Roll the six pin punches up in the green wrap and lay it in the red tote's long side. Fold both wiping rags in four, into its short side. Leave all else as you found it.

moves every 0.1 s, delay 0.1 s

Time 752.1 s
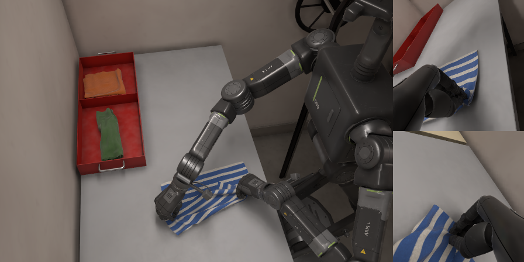C552 R477805394499600499425498433000t516534624i521547624m504546625r487547621l472549609e536742477 L547804416492599510561512421000t514448621i523445627m502448627r487453621l472451609e609759329

R504490508500502500500
R504488510499503501500
R504487515499505501500e491494521
R505487519499506501500t505538479e490493524
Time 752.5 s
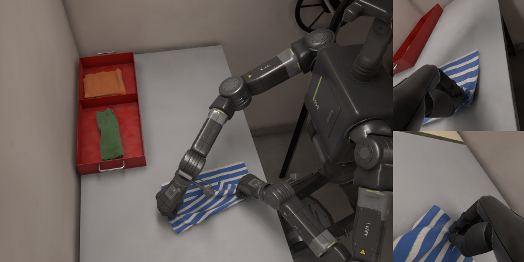C552 R478802396498600498423497436000t516536624i522548625m504545624r487547621l472549609e533741484 L547804416492599510561512421000t514448621i523445627m502448627r487453621l472451609e609759329

R505488522500507500500
R504490519500506500500
R502493511
hold
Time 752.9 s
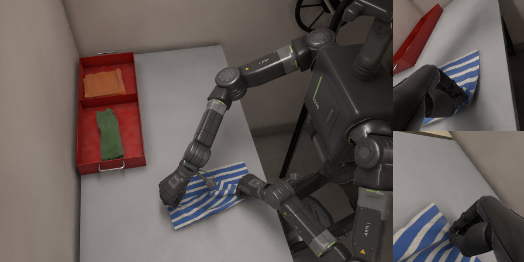C552 R480798404497600498418496443000t516536623i522549625m504545624r487547621l472549609e531740492 L547804417492599510561512421000t514448621i523445627m502448627r487453621l472451609e609759329

hold
hold
hold
R499500511500503500500
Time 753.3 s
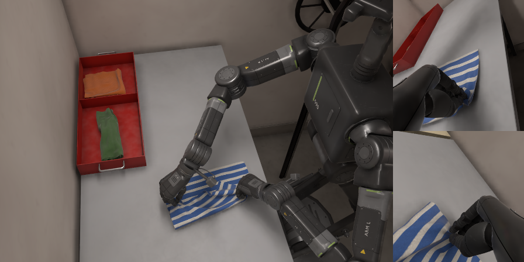C552 R480797404497600498418497443000t516536623i522549625m504545624r487547621l472549609e531740492 L547804416493599510561512421000t514448621i523445627m502448627r487453621l472451609e609759329

R498501519500507500500
R498502524499509500500
R498502523499509500500
R498504522500509500500
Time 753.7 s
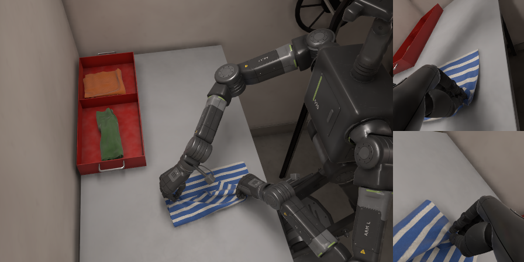C552 R479798411497600498413496451000t516536623i522549625m504545624r487547621l472549609e531741499 L547804417492599510561512421000t514448621i523445627m502448627r487453621l472451609e609759329

R499505519501508500500
R499505517501507500500
R500505515500506499500
R500506514500506499500
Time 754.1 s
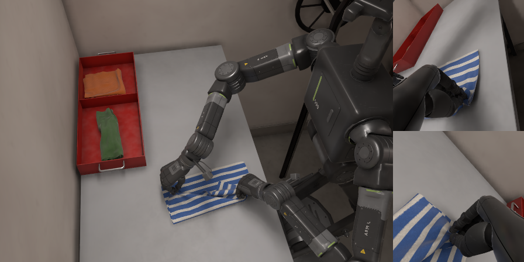C552 R479800418497600499408497460000t516537623i522549625m504545624r487547621l472549609e532743503 L547804416492599510561512421000t514448621i523445627m502448627r487453621l472451609e609759329

R500507514500506499500t505538479
R501507513500506500500
R501506512500505500500e500501506
R501504509501504500500
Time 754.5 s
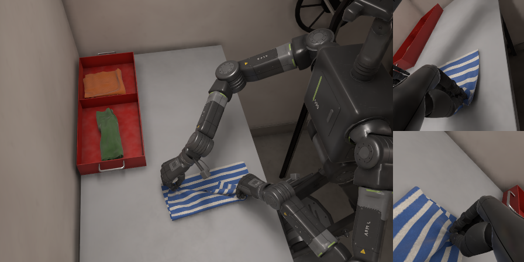C552 R479803423498600499405497468000t516537623i522549625m504545624r487547621l472549609e533745505 L547804417492599510561512421000t514448621i523445627m502448627r487453621l472451609e609759329

hold
hold
R500500500
hold
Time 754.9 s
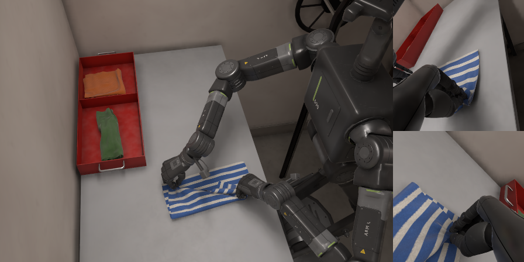C552 R479804425498600500404498471000t516537623i522549625m504545624r487547621l472549609e533745505 L547804417492599510561512421000t514448621i523445627m502448627r487453621l472451609e609759329

hold
hold
R500500501500500499500t504534482i497480489m501494495r500502501l500501500
Rt502517493i499497498m500506499r499509501l500506500
R499500500500500499500t500496500i499512500m500515501r499516501l499518501
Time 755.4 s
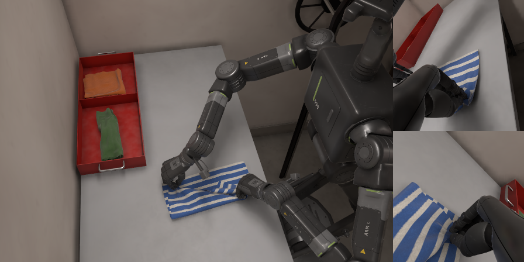C552 R478805425499600500404499471000t515537623i521550625m504545624r487548622l472550609e533745505 L547804417492599510561512421000t514448621i523445627m502448627r487453621l472451609e609759329

R499499500t500487501i500518500m500518501r500518500l500520500
R498499500t499483502i499518499m501517501l500514500
R498499501t499488502i500511500m500513501r501507499l501507499
R498499500t500496501i500503500m500506501
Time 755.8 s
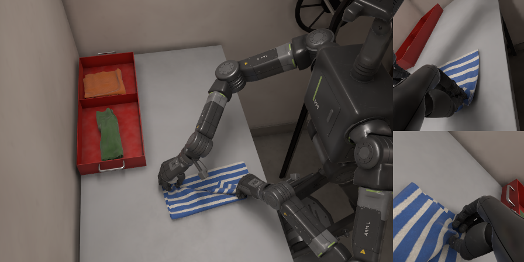C552 R478805424500600500404500471025t515526624i521568625m504565625r487567622l472569610e532744504 L547804416492599510561512421000t514448621i523445627m502448627r487453621l472451609e609759329

R498498500
R498498500t500501500r500501500
R498498500i500499500
R499497500
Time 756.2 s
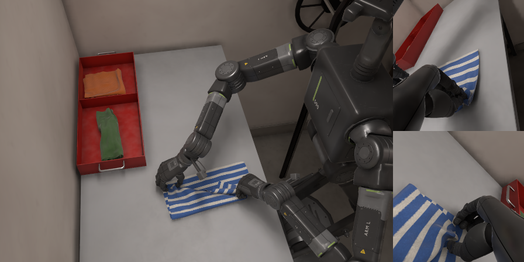C552 R477805424500600500404500471029t515525625i521569625m504569625r488569621l472571609e532744503 L547804416492599510561512421000t514448621i523445627m502448627r487453621l472451609e609759329

R500495500
R500490501500499500500
R501484501500498500500
R507481502500495500500
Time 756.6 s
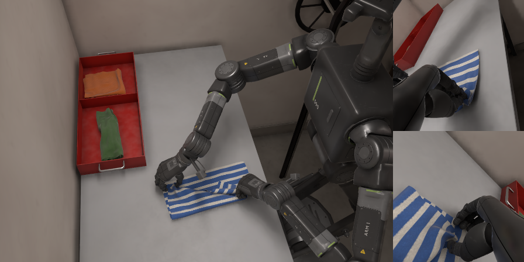C552 R476802424500600500405500470028t515525625i521568625m504569625r488569621l472571609e532743504 L547804416492599510561512421000t514448621i523445627m502448627r487453621l472451609e609759329

R516481504500491500500
R523482506499486500500
R529482506499483500500
R531485505499481501500e499491526
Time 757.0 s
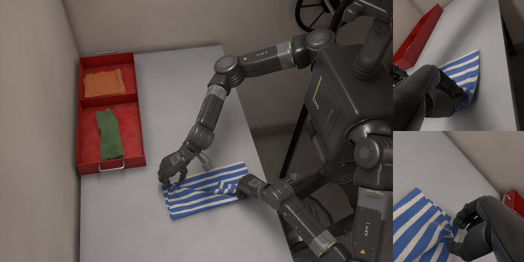C552 R483795425499600499410499456028t515525625i521568625m504569625r488569621l472571609e531741512 L547804416493599510561512421000t514448621i523445627m502448627r487453621l472451609e609759329

R532487504500481501500
R534493503500481500500
R535497501500481499500
R536502499500481499500
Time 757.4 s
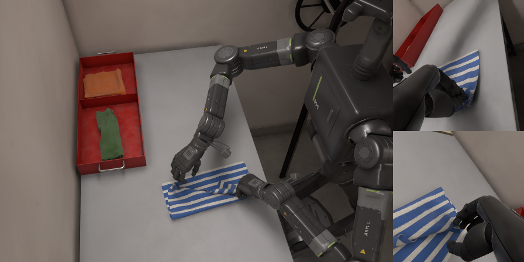C552 R496791426498600499425498434028t515525625i521568625m504569625r488569621l472571609e532738521 L547804417492599510561512421000t514448621i523445627m502448627r487453621l472451609e609759329

R536504498500481500500
R536506497500482500500
R537506497500482499500e501498506
R537505497499481499500
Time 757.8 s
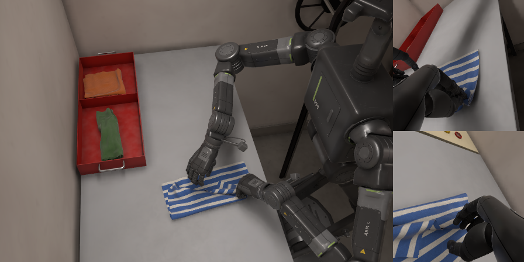C552 R510793424499600499444498417028t515525625i521568625m504569625r488569621l472571609e533739524 L547804417492599510561512421000t514448621i523445627m502448627r487453621l472451609e609759329

R534504498499482500500
R522503499500489500500
hold
hold
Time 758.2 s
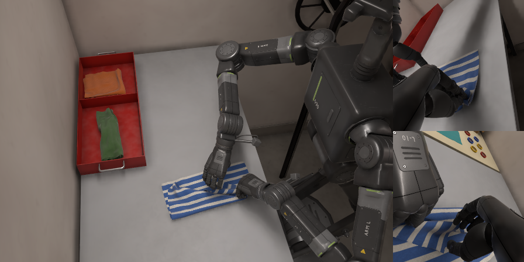C552 R522795423499600498462498408028t515525625i521568625m504569625r488569621l472571609e533739525 L547804417492599510561512421000t514448621i523445627m502448627r487453621l472451609e609759329

hold
hold
hold
R502507501499498500500
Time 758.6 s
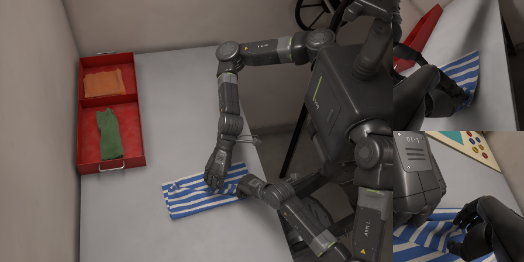C552 R521795423499600498462498408028t515525625i521568625m504569625r488569621l472571609e533739525 L547804417492599510561512421000t514448621i523445627m502448627r487453621l472451609e609759329

R503514502497497501500
R504517503497497501500
R503514502498498501500
R502512501
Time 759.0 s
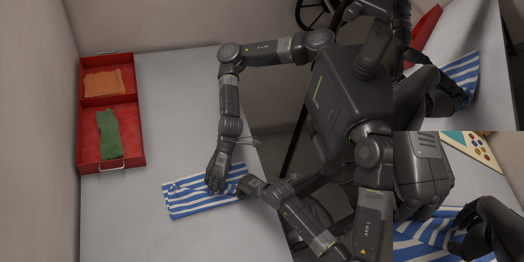C552 R522801423498600495465495406028t515525625i521568625m504569625r488569621l472571609e535742526 L547804417492599510561512421000t514448621i523445627m502448627r487453621l472451609e609759329

R501510501
R501509500
R501508500
R501505501
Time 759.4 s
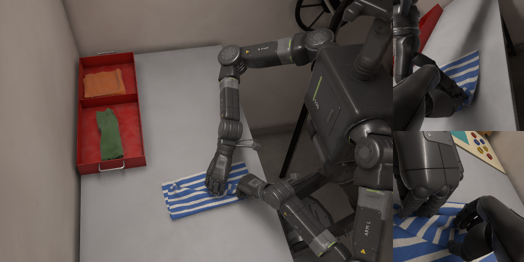C552 R523805423498600495466495406028t515525625i521568625m504569625r488569621l472571609e536745526 L547804417492599510561512421000t514448621i523445627m502448627r487453621l472451609e609759329

hold
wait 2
Rt500505500i500496500m500495500r500496500l500495500
hold
R500501502t500506500i500496500m500495500r500496500l500495500
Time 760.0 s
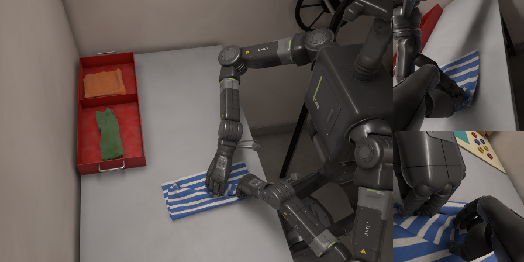C552 R523805423498600495466495406025t515526625i521566625m504566626r488567621l472569609e536745526 L547804417492599510561512421000t514448621i523445627m502448627r487453621l472451609e609759329

Rt500505500i500495500m500494500r500496500l500495500
R500501502t500505500r500496500l500495500
R500502502501500500500t500505500i500495500m500494500r500496500l500495500
R501502503t500506500i500495500m500494500r500496500l500495500
